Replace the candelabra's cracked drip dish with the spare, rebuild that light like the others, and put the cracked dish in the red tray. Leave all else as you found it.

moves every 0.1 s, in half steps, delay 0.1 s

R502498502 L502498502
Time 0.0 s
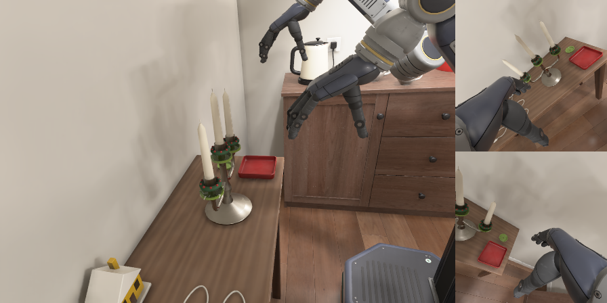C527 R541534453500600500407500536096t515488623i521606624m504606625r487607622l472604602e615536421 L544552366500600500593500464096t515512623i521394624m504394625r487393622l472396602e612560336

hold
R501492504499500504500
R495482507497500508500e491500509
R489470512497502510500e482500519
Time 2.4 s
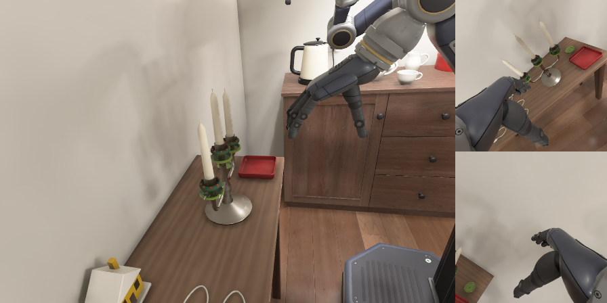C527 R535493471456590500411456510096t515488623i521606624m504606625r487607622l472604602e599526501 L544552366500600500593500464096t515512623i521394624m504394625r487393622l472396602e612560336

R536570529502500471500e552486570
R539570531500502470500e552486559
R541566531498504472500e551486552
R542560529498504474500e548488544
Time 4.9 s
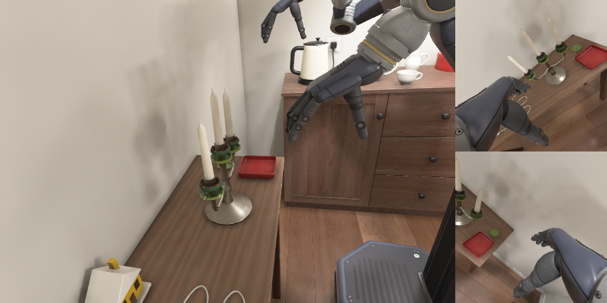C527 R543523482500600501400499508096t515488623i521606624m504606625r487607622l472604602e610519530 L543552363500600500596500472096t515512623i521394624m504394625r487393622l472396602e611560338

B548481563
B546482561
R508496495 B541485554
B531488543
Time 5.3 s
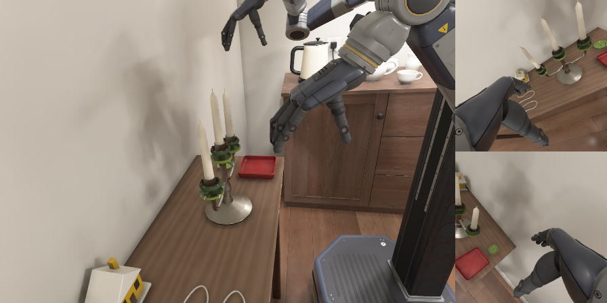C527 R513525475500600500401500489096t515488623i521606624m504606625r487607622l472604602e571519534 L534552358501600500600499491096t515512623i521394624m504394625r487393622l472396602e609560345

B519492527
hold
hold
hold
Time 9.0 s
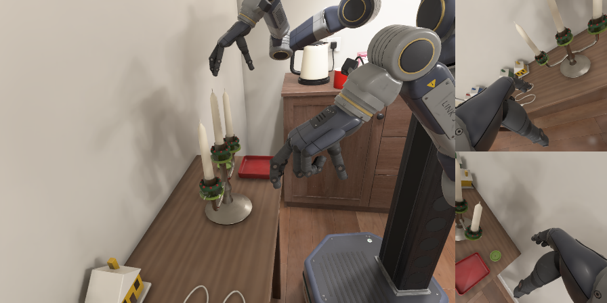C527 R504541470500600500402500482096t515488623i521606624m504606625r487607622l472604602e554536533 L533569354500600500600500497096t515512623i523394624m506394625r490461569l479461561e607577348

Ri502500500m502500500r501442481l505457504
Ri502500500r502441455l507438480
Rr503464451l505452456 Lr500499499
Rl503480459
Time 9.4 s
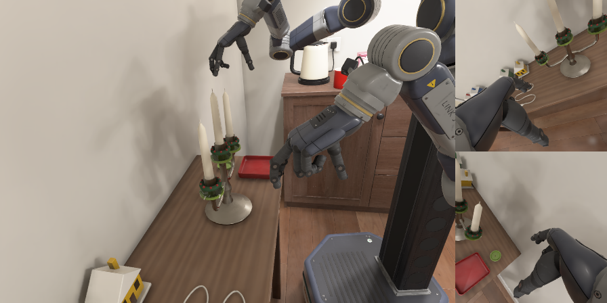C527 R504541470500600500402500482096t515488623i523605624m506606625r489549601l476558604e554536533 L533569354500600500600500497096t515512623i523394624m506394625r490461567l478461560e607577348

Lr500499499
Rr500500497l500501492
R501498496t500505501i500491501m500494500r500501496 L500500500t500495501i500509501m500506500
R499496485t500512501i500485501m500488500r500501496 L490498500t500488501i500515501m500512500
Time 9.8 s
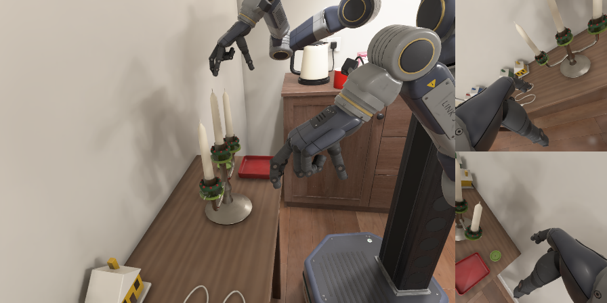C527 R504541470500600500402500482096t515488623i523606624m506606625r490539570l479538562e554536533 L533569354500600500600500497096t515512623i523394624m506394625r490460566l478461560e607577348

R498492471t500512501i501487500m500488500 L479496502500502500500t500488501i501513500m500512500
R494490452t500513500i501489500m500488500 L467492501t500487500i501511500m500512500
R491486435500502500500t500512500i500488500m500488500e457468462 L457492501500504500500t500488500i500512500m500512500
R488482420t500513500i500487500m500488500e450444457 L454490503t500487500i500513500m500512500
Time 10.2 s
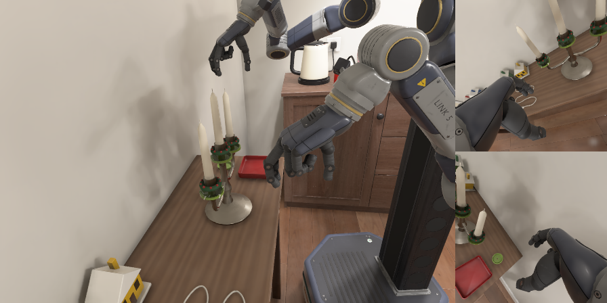C527 R503540464500600500402500482074t515502624i524589625m506592625r490540566l478539560e549534529 L529568355500600500600500497074t515498624i524411625m506408625r490460566l478461560e604575344

R487480409500502502500t500512500i500488500m501488500e448444444 L458488503500502502500t500488500i500512500m500512500
R485478405t500511500i500495500m501488500e450456426 L467490503500502502500t500489500i500511500m500512500
R486478403498502500500t500508500i500496500m500495500e455460415 L479494504t500490500i500505500m500511500
R484480401498504500500t500502500m500496500 L491496502t500492500i500504500m500505500
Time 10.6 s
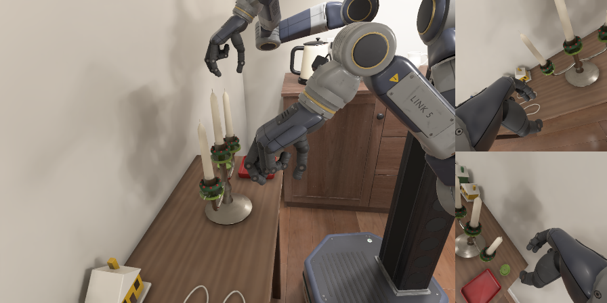C527 R500536444500600500401500484044t515517624i524574625m507576625r490540566l478539560e538523516 L519566355500600500600500494043t515483624i524427625m506424625r490460566l478461560e596570337

R482480400t500499500i500499500m500499500 Lt500497500m500504500
R482484402500502502500t500507499i499495500m500494499r500500499l501500498 Lt500501500i500501500m500501500
R480488404t500501500i500499500m500499500r499500500l500500499e486470413 Lt500493499i499505499m500505499r500500498l501500498
R478494403500502502500t500501500r499500500e492472410 Lt500499500i500501500m500501500r500500499l500500499
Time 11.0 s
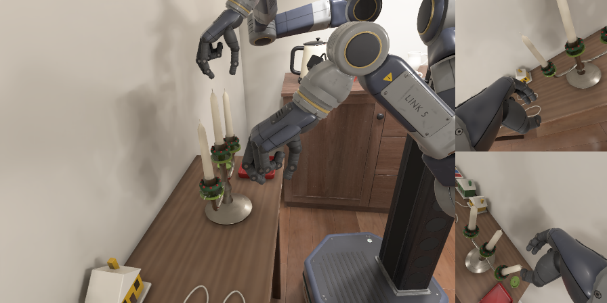C527 R496532421500600500401500486036t515521624i524572625m507572625r490540566l479539560e531516495 L518566355500600500600500494031t515477624i524431625m506430625r490460566l478461560e595569336

R476500403r500500501e499478408 Lt500499500i500499500r500500501
R476504403500502502500i500501500e506480405 Lr500500501l500500501
R475506405 Li500499500
R476508409498502502500
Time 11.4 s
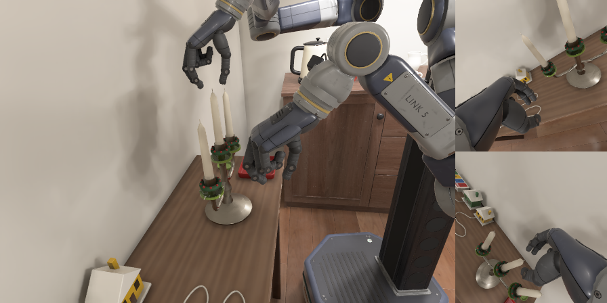C527 R490532399500600501401500488035t515522624i524572625m507572625r490540566l478539559e531510474 L518566355500600500600500494028t515475624i524431625m506432625r490460566l478461559e595569336

R479512418
R482514433
R486516450
R494518472
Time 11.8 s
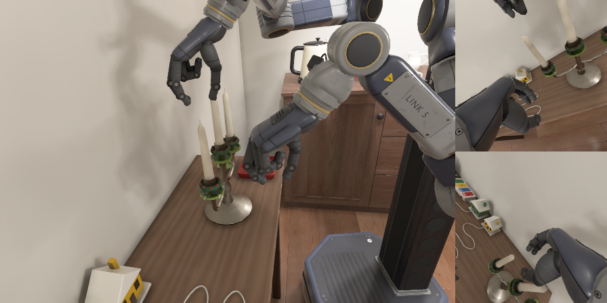C527 R486534380500600500401500489035t515522624i524572625m507572625r490540566l478539559e537507455 L518566355500600500600500494028t515475624i524431625m506432625r490460566l479461560e595569336

R498516491
R500510502
R502502502500500500500
hold
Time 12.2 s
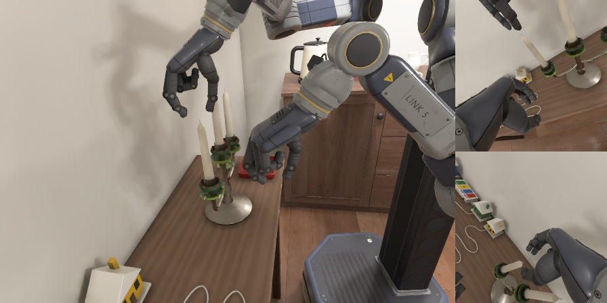C527 R484538376500600500401500489035t515522624i524572625m507572625r490540566l478539559e539507450 L518566355500600500600500494028t515475624i524431625m506432625r490460566l479461560e595569336

hold
hold
hold
R503500507 L503498503
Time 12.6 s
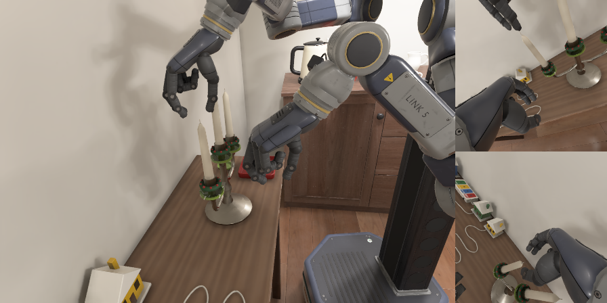C527 R484538376500600500401500489035t515522624i524572625m507572625r490540566l478539559e539507450 L518566355500600500600500494028t515475624i524431625m506432625r490460566l479461560e595569336

hold
R501498504 L503498503
hold
hold
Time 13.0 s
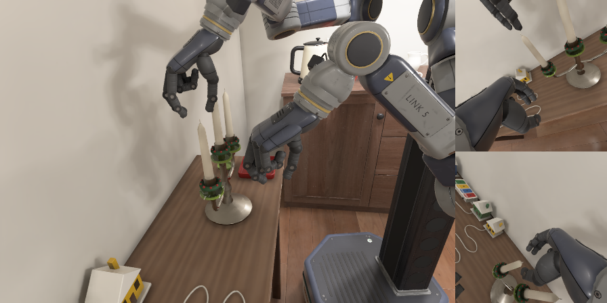C527 R484538376500600500401500489035t515522624i524572625m507572625r490540566l478539559e539507450 L518566355500600500600500494028t515475624i524431625m506432625r490460566l479461560e595569336

R504512501
R504528501
R504544501
R503554503t500504500i500496500m500496500
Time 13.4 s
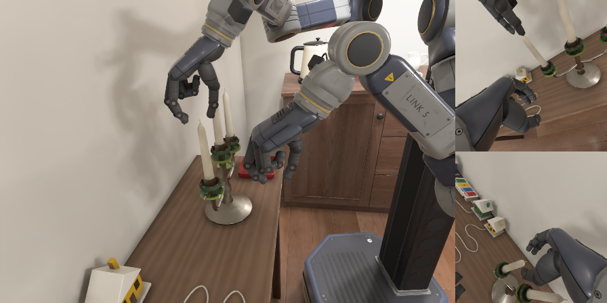C527 R484542376500600500401500489035t515522624i524572625m507572625r490540566l478539559e539509451 L518566355500600500600500494028t515475624i524431625m506432625r490460566l479461560e595569336

R503552503t500503500i500498500m500498500r500500499
R504544501t500504500i500498500r500500497l501501498
R504532501t500501500i500499500m500499500r500500499l501500500
R503522503t500502500i500498500m500498500r500500499l501500500
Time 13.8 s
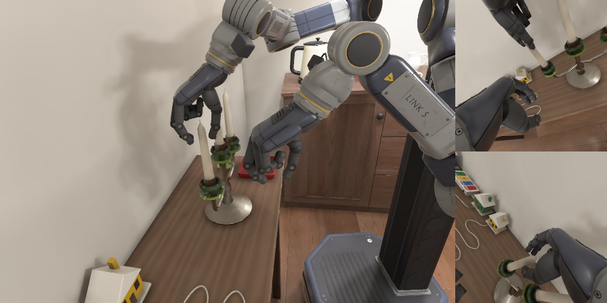C527 R484553376500600500401500489029t515526624i524569625m507570625r490540565l479539558e539516452 L518566355500600500600500494028t515475624i524431625m506432625r490460566l479461560e595569336

R503512503t500501500r500500501l500500502
Rt500503499i500498499m500498499l500501500
Rt499500500i500499500m500499500r500500501l500500501
Rt500503500i500496500m500496500
Rm500496500
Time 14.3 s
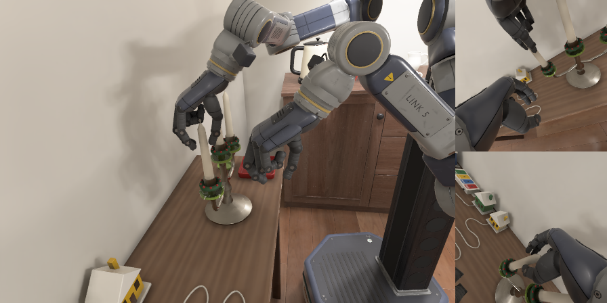C527 R485556376500600500401500489024t515528624i524567625m506567625r490540566l479539559e539518452 L518566355500600500600500494028t515475624i524431625m506432625r490460566l479461560e595569336

Rt500504500i500495500m500495500
Rt500503500i500496500m500495500
Rt500503500i500496500m500495500
Rt500503500i500495500m500495500
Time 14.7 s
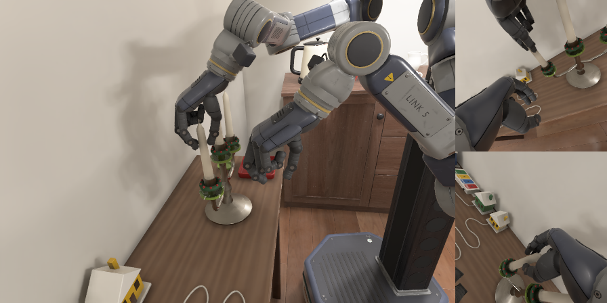C527 R485556376500600500401500489016t515531624i524562625m506562625r490540566l479539560e539518452 L518566355500600500600500494028t515475624i524431625m506432625r490460566l479461560e595569336

Rt500501500i500495500m500495500
Rt500499500i500495500m500501500
Rt500504499i500499499m500499499
Rt500506499m500498499r500501498l500500498
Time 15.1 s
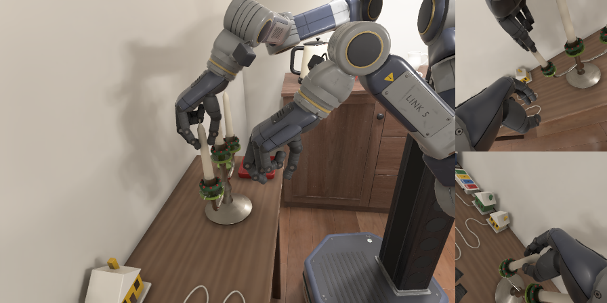C527 R485555376500600500401500489012t515530625i524557626m507558626r490540566l479539560e539518452 L518566355500600500600500494028t515475624i524431625m506432625r490460566l479461560e595569336

Rr500500497
Ri499499500r500500497l501500497
Ri499498500r500500498l501501498
hold
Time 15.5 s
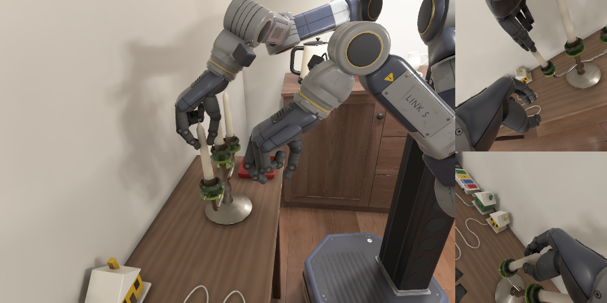C527 R485556376500600500401500489011t515532625i524558625m507559626r490540563l479539557e539518452 L518566355500600500600500494028t515475624i524431625m506432625r490460566l479461560e595569336

hold
R502488502
R502478502
R503472503
R503472503
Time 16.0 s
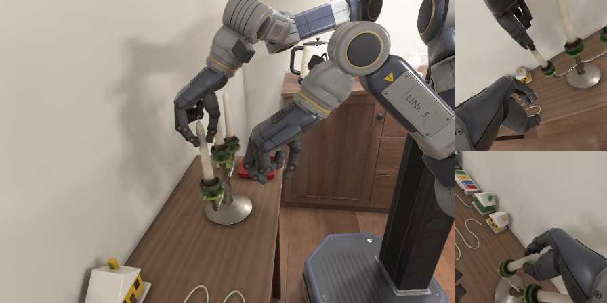C527 R484553376500600500401500489011t515532625i524558626m507559626r490540562l479540556e539517452 L518566355500600500600500494028t515475624i524431625m506432625r490460566l479461560e595569336

R501472504
R498472508500498500500 L501498504
R487474522500494500500 L492500510
R474478537500490500500 L478500516
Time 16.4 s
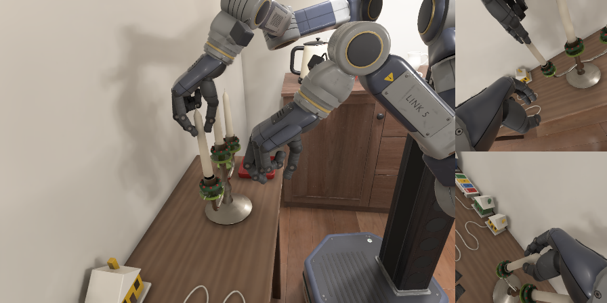C527 R484548376500600500401500488011t515532625i524558626m507559626r490540562l479540556e539514452 L518566355500600500600500494028t515475624i524431625m506432625r490460566l479461560e595569336

R460480555498484500500e479496551 L462498527
R453482568498478500500e476496564 L449496536
R455488576500472500500 L435496546
R463494580500470500500 L426496552
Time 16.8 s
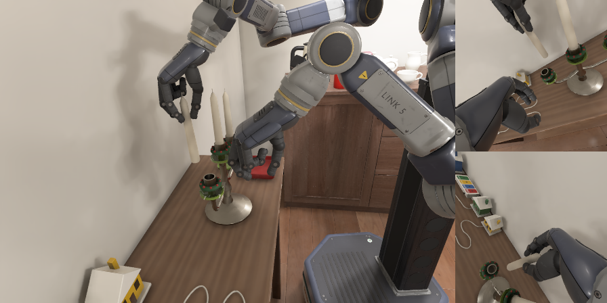C527 R476543387500600500403500476011t515532625i524558626m507559626r490540562l479540556e534513463 L510566360500600500600500494028t515475624i524431625m506432625r490460566l479461560e587567334

R470498573500476500500 L421496553e424468500
R478500563500482500500 L426500552e431468506
R486498546500488500500 L438504544
R491498531500494500500 L452508535
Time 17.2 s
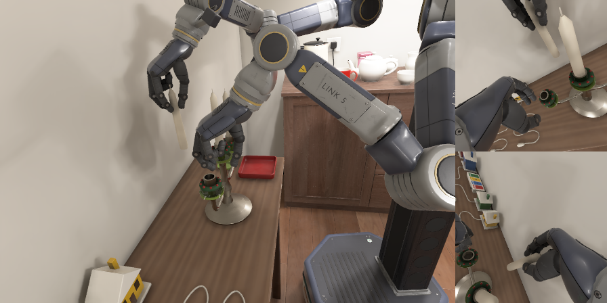C527 R468543402500600500409500458011t515532625i524558626m507559626r490540562l479540556e531516477 L492566371501600500600499494028t515475624i524431625m506432625r490460566l479461560e571560335

R497498516 L473514521
R501498506 L490516510
R504498501500500502500 L499510504
hold
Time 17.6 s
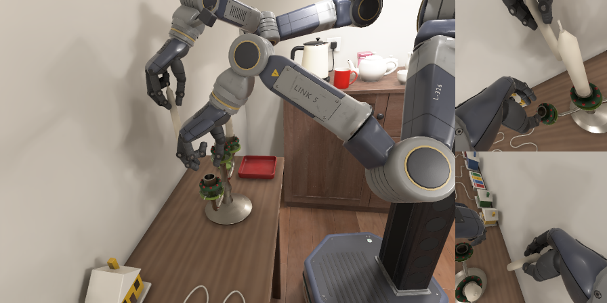C527 R466543406501600500410501456011t515532625i524558626m507559626r490540562l479540556e531517480 L484569376500600500600500494028t515475624i524431625m506432625r490460566l479461560e566558337

hold
hold
L503508503500502500500
L505518503
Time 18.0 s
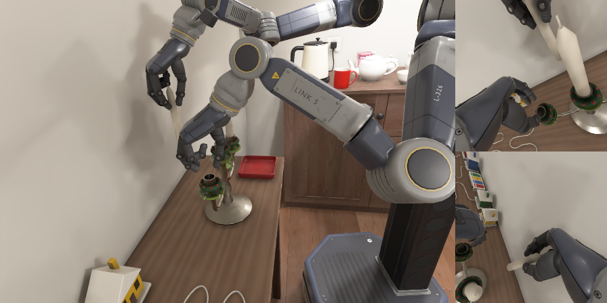C527 R466543406500600500410500456011t515532625i524558626m507559626r490540562l479540556e531517480 L484569376500600500600500494028t515475624i524431625m506432625r490460566l479461560e566559337

L505524503
L505524503
L504522501
L502516500
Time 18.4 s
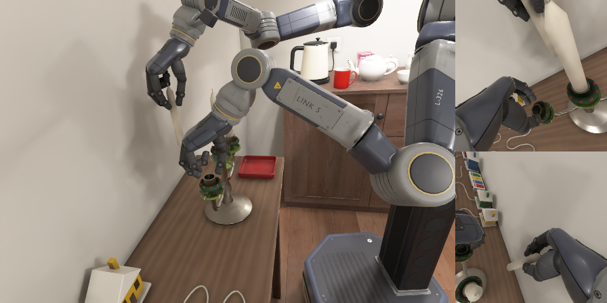C527 R466543406500600500410500456011t515532625i524558626m507559626r490540562l479540556e531517480 L485574376500600500600500493028t515475624i524431625m506432625r490460566l479461560e569562339

L502508502
hold
hold
Lt500496500i500504500m501504500
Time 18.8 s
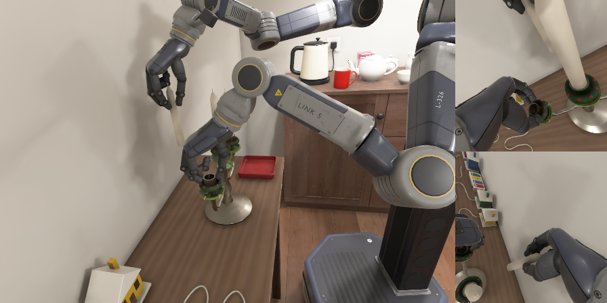C527 R466543406500600500410500456011t515532625i524558626m507559626r490540562l479540556e531517480 L485577376500600500600500493028t515475624i524431625m506432625r490460566l479461560e570563339

Lt500495500m501505500
Lt500498500i500505500m500505500
Li500499500m500501500
Lt500494499i500501500m500502499r500500499l500500499
Lt501489497i499503499m500504498r500500497l501500497
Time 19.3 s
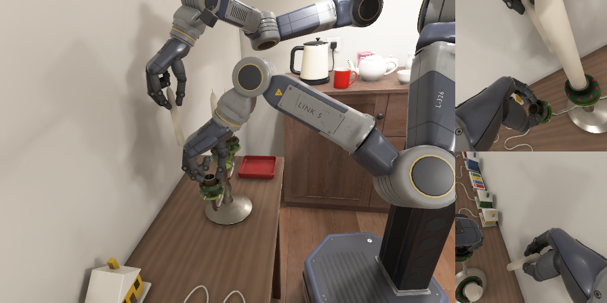C527 R466543406500600500410500456011t515532625i524558626m507559626r490540562l479540556e531517480 L485577376500600500600500493024t515474625i524435625m506435626r490460566l479461560e570563339

Lt501487497i499505499m499505498
Lr500500497l501499497
Lt501488497i500504499m500506498r500500497l501499497
Lt501490498r500500497
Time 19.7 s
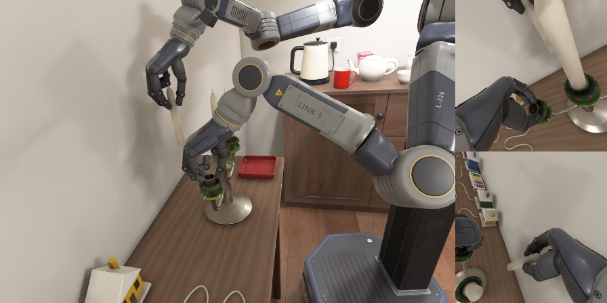C527 R466543406500600500410500456011t515532625i524558626m507559626r490540562l479540556e531517480 L485577376500600500600500493021t515472624i523436625m506435625r490460563l479461556e570563339

Lt501491498i500503499m500505498r500500497l500500498
Lt500494499i500502500m500503499
L502498500500498500500t500498500i500501500m500501500r500500501l500500501
L502498500500504500500t500501500i500499500m500499500
L503500503500540500500t500501500i500498500m500498500
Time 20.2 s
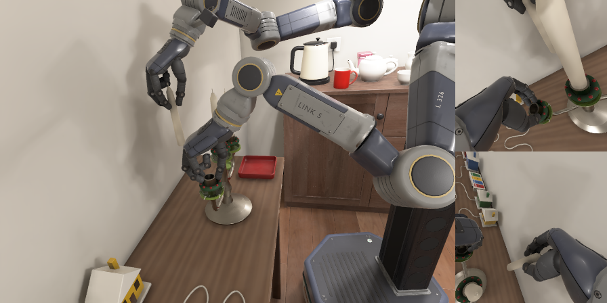C527 R466543406500600500410500456011t515532625i524558626m507559626r490540562l479540556e531517480 L485577376500600500600500493022t515473625i524436625m506435626r490460560l479460554e570563339

L503500503500578500500t500503500i500496500m500497500e502478470
L502498500500594500500
L502498498500598500500m500498500
L502498500502600500500t500500499r500500502l500500502
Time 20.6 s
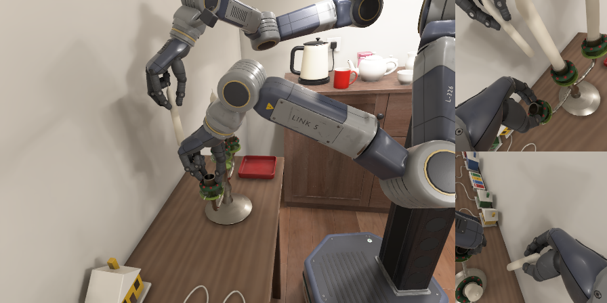C527 R466543406500600500410500456011t515532625i524558626m507559626r490540562l479540556e531517480 L485577376501600499580499440029t515476625i524432625m506432626r490460561l479460555e570559334

L501498504502600502500i500499500l500501502
L501496504502600502500t500499500r500500503l500501502
L503496503500600500500t500496500i500504500m500505500r500500503l500500503
L503498503500598500500i500505500m500506500
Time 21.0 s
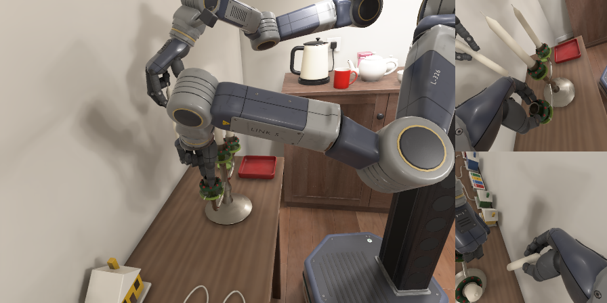C527 R466543406500600500410500456011t515532625i524558626m507559626r490540562l479540556e531517480 L485577376500600500517500401029t515475624i524432625m506432626r491460564l479461557e559549334

L502498502500592500500t500498500i500505500m500506500e430434542
L502498502500556500500t500498500i499500500m500501500
L502498502500508502500t500493498i499501499m500501498r500500499l500500499
L504500501500454502500t500488497i499504499m500503498r500500497l501500497
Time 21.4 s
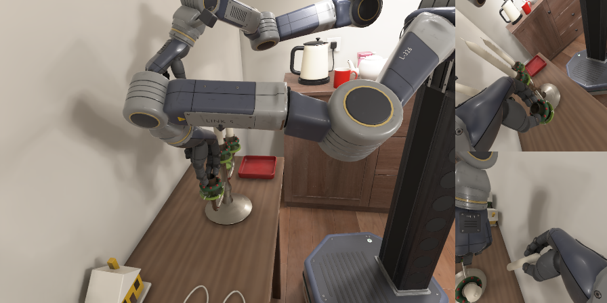C527 R466543406500600500410500456011t515532625i524558626m507559626r490540562l479540556e531517480 L485577376500600500465500406023t516474625i524435626m506437626r491460566l479461559e546537341

L504500499500412500500t500488497i500505499m500504498
L506498501500396500500i500505499m500504499r500500497l501499497e576560461
L505498503500392500500t503489498m499505499r500500497
L503500503500390500500t504490498i499505498m499505498l500500498
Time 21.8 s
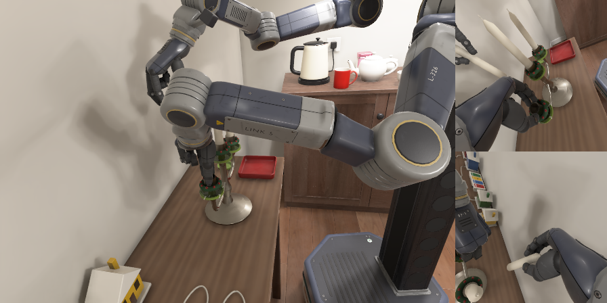C527 R466543406500600500410500456011t515532625i524558626m507559626r490540562l479540556e531517480 L485577376500600500528500404021t513472624i524436625m507437625r491460562l479460556e558547334

L503500505500390500500t505489498r499500497l500500498
L503500505500390500500
L503498505500392500500i499505499r500499497l500499498
L503498505500392502500
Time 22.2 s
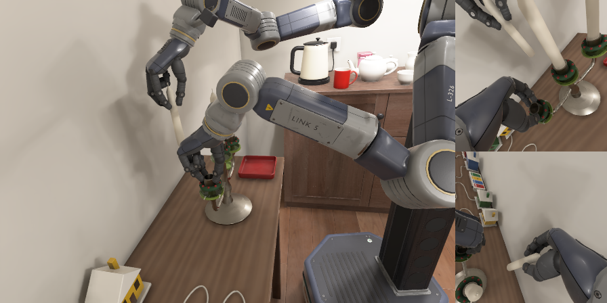C527 R466543406500600500410500456011t515532625i524558626m507559626r490540562l479540556e531517480 L485577376501600500590499456020t514472624i524436625m506437625r490460559l479460554e570558334

L503498507500398502500t503492498i499504499m500504499e481514533
L503498507500434502500t501497500i500502500m500501500r500500501
L503498507498480502500t500501500i500499500m500499500l500501501
L503498507498532500500t500502500i500498500m500498500r499501501
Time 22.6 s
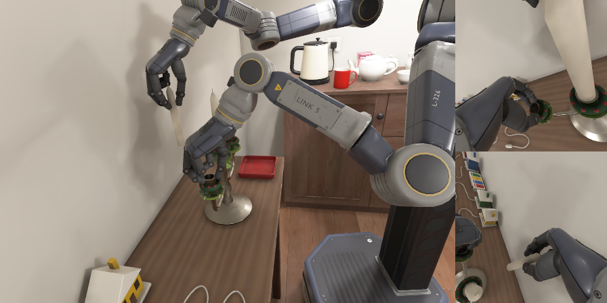C527 R466543406500600500410500456011t515532625i524558626m507559626r490540562l479540556e531517480 L485577376500600500599500513022t513473625i524435625m506437625r491459558l479459552e569562339

L501500504500574500500t501503500i500497500m500497500
L502500500500590500500i500498500
L502496500500590500500
L502496500502590500500m500498500r500500502l501500502e483464476
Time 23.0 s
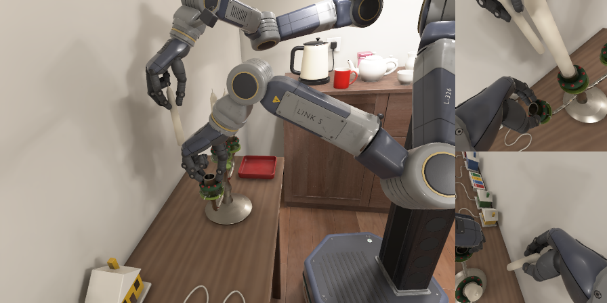C527 R466543406500600500410500456011t515532625i524558626m507559626r490540562l479540556e531517480 L485577376501600500592499461027t514475625i524432625m506434625r490460559l478460553e571560335

L502498500502592500500t501500500i500499500r500499503l500500503
L502498502500592502500m501498500r500500503l500500503
L501498504500592502500l500500503
L503498503500592500500r500500502
